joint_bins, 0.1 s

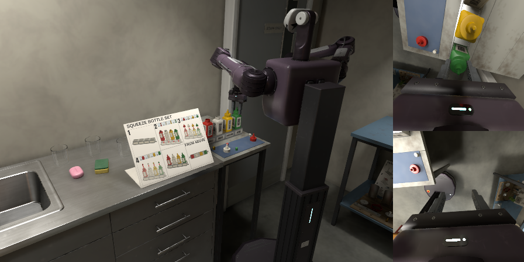R joints 130 53 -132 124 -71 14 -40, 402 -240 207, 0 0 -100, 26 -97 0, 64. L joints 103 5 -117 72 -69 21 94, 541 12 154, -1 0 -100, 90 44 -1, 38. Torso joints 872. Base. Camera -947 912 751, 85 -36 -39, -38 -92 1

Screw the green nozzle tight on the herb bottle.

128 128 128 128 128 128 128 149 132 126 122 130 134 133 89 64 128 128 128 128
